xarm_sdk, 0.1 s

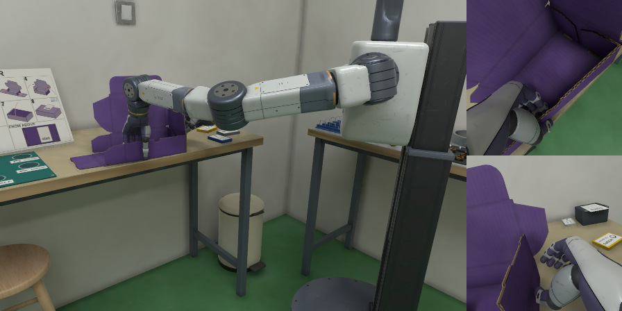R 688 23 883, 71 33 -63, 55 -81 20, 43, tips 9 20 123, 21 77 125, 4 78 125, -12 82 121, -27 82 110. L 711 212 834, -25 23 -94, -70 63 34, 0, tips 16 -39 122, 21 -53 121, 5 -53 121, -13 -59 120, -28 -59 109. Camera 89 1115 1186, 32 -90 -31, -94 -34 3
right.set_servo_cartesian([688.1, 23.0, 882.9, 162.0, -48.9, 48.3])
right.set_gripper_position(378)
right.move_thumb(9.1, 20.1, 122.9)
right.move_index(20.8, 77.3, 124.9)
right.move_middle(4.2, 78.4, 124.7)
right.move_ring(-12.4, 81.6, 121.2)
right.move_little(-27.3, 82.2, 109.8)
left.set_servo_cartesian([711.3, 212.2, 834.3, 160.0, 0.4, -132.1])
left.set_gripper_position(0)
left.move_thumb(16.1, -38.9, 122.1)
left.move_index(20.5, -53.1, 121.2)
left.move_middle(4.6, -53.4, 121.1)
left.move_ring(-12.6, -58.6, 119.8)
left.move_little(-28.0, -59.5, 109.1)

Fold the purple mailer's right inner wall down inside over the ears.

right.set_servo_cartesian([690.4, 28.3, 885.0, 152.6, -45.8, 53.1])
right.set_gripper_position(461)
right.move_thumb(18.1, 12.1, 124.9)
right.move_index(20.8, 79.7, 125.0)
right.move_middle(4.2, 79.4, 125.8)
right.move_ring(-12.4, 79.5, 121.2)
right.move_little(-27.3, 82.2, 108.8)
left.set_servo_cartesian([708.4, 216.2, 815.5, 158.5, 0.0, -132.5])
left.set_gripper_position(1)
left.move_thumb(17.5, -58.5, 113.4)
left.move_index(20.4, -47.7, 120.1)
left.move_middle(3.9, -55.6, 121.9)
left.move_ring(-12.7, -59.6, 120.2)
left.move_little(-27.1, -59.7, 109.1)
